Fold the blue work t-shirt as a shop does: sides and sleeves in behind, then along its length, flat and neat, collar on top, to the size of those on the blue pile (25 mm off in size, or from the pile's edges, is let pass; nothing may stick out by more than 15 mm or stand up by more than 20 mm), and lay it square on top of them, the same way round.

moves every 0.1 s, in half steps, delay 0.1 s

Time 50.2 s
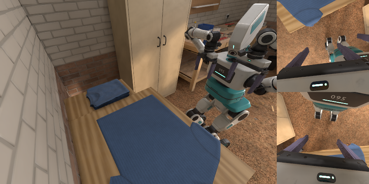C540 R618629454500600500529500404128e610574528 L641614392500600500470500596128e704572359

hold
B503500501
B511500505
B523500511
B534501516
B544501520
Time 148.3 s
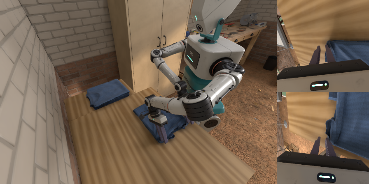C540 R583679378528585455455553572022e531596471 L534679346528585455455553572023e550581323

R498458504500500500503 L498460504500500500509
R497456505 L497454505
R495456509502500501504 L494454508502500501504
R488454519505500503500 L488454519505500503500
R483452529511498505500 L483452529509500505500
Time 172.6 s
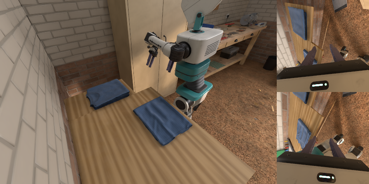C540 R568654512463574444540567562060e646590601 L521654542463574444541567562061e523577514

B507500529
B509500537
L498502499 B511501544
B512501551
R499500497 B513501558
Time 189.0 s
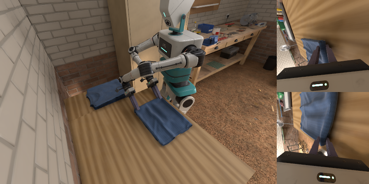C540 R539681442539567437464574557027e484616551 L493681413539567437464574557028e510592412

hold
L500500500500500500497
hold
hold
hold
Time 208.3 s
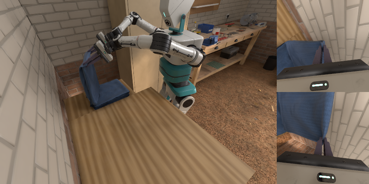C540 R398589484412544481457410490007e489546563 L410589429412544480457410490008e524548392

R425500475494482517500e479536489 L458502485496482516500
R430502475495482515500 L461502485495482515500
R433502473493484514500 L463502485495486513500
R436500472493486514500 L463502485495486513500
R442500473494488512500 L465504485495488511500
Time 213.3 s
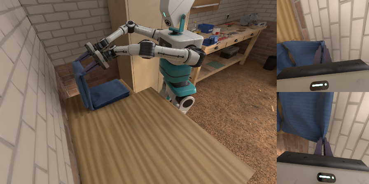C540 R375605478421537451469407481007e482561561 L405605431421537451469407480008e512563414

R537518524506498492500e510494532 L536518523505500491500
R537524524506498492500e510504534 L537522521504500493500
R537524521504500493500e510504532 L537526521505500494500
R535526520504500493500e511500528 L534526522505500494500
R533528519505500494500e509500522 L532526521504498493500
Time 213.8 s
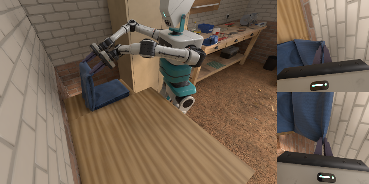C540 R385611484424544453462410477007e485561570 L415611437424544453462410476008e512561412

R531528518505500494500e510500521 L530528520504498493500
R527526518504500493500e510502521 L528526519504500493500
R526524515503500495500 L527522514503500495500
R524522514502500496500 L523522512502500496500
R520522513503500495500 L519522512502500496500
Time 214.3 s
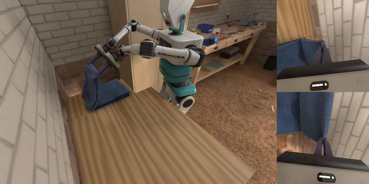C540 R393617489426549454458413474007e487563576 L422617442426549454458413474008e512563412

R517518511 L519520512503500495500
R516516508502500496500e504510513 L517516511
R514516507502498496500e503518515 L513514509502498496500
R512514508e503510511 L512514508
R510512507503500499500e504504509 L509512505501500498500
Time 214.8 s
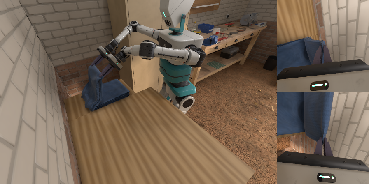C540 R397622491428552454456415472007e488566580 L426622444428553454455415472008e511564413

R505504503
R502502501501500498500
L500500500
hold
hold
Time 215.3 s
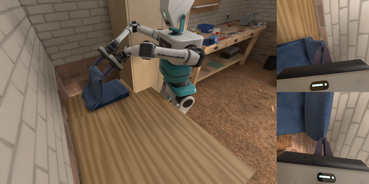C540 R397623492428553455455415472007e489566580 L427623445428553455455415472008e511564413

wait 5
R501500498e500480491
Re501460480
Re503452477
Re504454475
Re503458472
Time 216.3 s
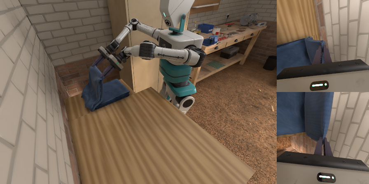C540 R397623491428553455455415472007e489559577 L427623445428553455455415472008e511564413

Re503462472
Re502466474
Re502478483
hold
hold
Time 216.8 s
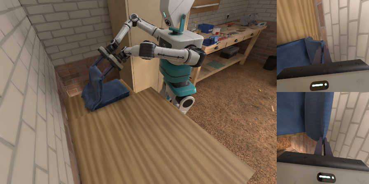C540 R397623492428553455455415472007e490550571 L427623445428553455455415472008e511564413

hold
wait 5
R497500501 L498498499 B499500500
R494500499 L494500499 B497500500
R490500497 L490500497 B495500500
R487500495 L487500495 B492500500
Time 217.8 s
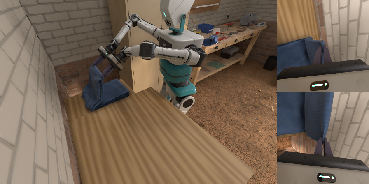C540 R397623492428553455455415472007e490550571 L427623445428553455455415472008e512564413

R482500495 L482500495 B490500500
R478500495 L478500495 B488500500
R476498494 L476498494 B487500500
R474500494 L474500494 B486500500
R472500493 L472500493 B485500500
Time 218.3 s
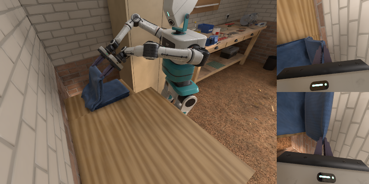C540 R397623492428553455455415472007e493550567 L427623445428553455455415472008e517566416

R472500493e489510481 L472498493 B485500501
R473498491e489512481 L473498491 B486500501
R474498494e489510481 L474500494 B487500500
R476500494e491508482 L476500494 B488500500
R479500496e492508485 L480500494 B489500500
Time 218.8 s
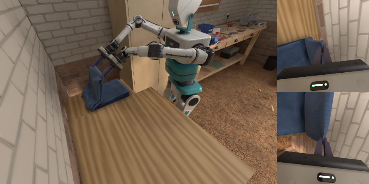C540 R397623491428553455455415472007e499553562 L427623444429553455455415472008e525569422

R485498495e495506488 L485500495 B491500500
R488500496 L488498496 B494500500
B497500500
R496500500
hold
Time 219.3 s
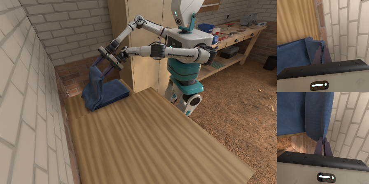C540 R398623491428553455455415472007e501553561 L427623444428553455455415472008e527570423

L500500500
hold
R502500501
L500500500
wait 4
R506506505 L505504503
R512512508501500498500 L512510508503500499500
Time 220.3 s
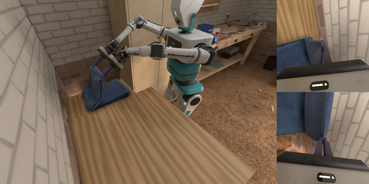C540 R397623491428553455455415472007e501553560 L427623444428553455455415472008e527570423

R516516513502502496500e501514525 L515514510
R520516510502500496500e501516530 L518516509502500496500
R520520513502500496500e502518530 L520520510503500495500
R522522514503500495500e502520530 L522524514503500495500
R526528515505500496500e503524533 L526528515503500495500
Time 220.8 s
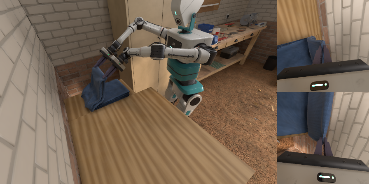C540 R402628495429556456453417471007e501559570 L432628448430556456452417470008e527571422

R528530516505500496500e505524534 L528528516503500495500
R529532517504500493500e506526532 L528530516504500493500
R531534518504498493500e505526530 L528534519505498494500
R531536518504498493500e507526530 L530536520505498494500
R530536520504500493500e509528531 L532538521504500493500
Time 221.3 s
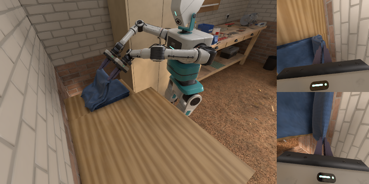C540 R409635499433561458449420468007e502565577 L438635452433561458449420468008e527572422

R532540521505500491500e510528530 L533538519505500491500
R533542519506500492500e508528524 L533540519505500491500
R533540519506500492500e508518520 L531540518505500491500
R531540518505500491500e508508515 L532542521505500491500
R530540520505500491500 L530540520505500494500
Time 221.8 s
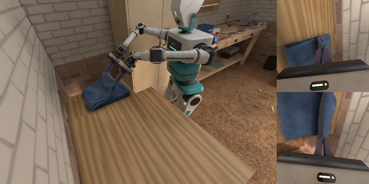C540 R419647505437568461443426464007e505572585 L448647458438568461442426464008e526577423

R529540517505500491500 L529540517506500492500
R528538516506500492500e506522514 L528536516505500491500
R528536516506500492500 L527534518504500493500
R525534517504500493500 L525532517504500493500
R524530514504500493500 L522528514504500493500
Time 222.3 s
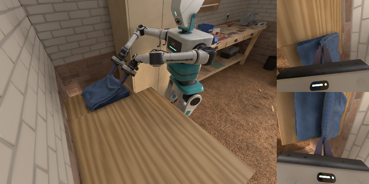C540 R426657510443574464438432461007e506577589 L456658463442573464438432461008e526582424

R520526513504500493500 L521526511505500494500
R519524512504500493500 L520526510505500494500
R518522509503500495500 L515522510503500495500
R516518508505500496500 L513518509503500495500
R512514508 L512514506
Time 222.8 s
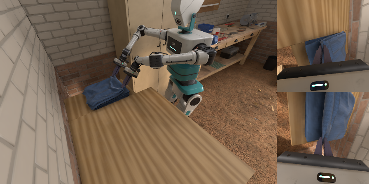C540 R431664513446577466434436459007e507578590 L460664466446577466434437459008e526584424

R509510505502500496500 L509510505502500496500
R505506503 L504506505
hold
hold
R500500500
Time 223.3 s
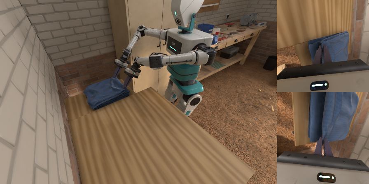C540 R433666514448579467433438458007e507578590 L462666467448579467433439458008e526586425

hold
R498500499 L498500499 B499500500
R494500499 L495500497 B497500500
R490500497 L490500497 B495500500
R488500496 L487500495 B493500500
R484500496 L484500496 B491500500
R480498494 L480498494 B489500500
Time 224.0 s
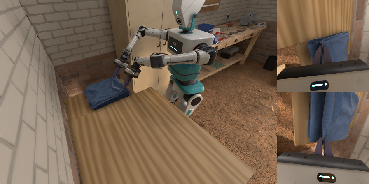C540 R433666514448579467433439458007e508578589 L462666467448579467433439458008e528586425

R477498493 L478498495 B488500500
R475500492 L476500494 B487500500
R474500494e489492478 L474500494 B486500500
R472500493 L472500493 B485500500
R470498494 L471500492 B484500500
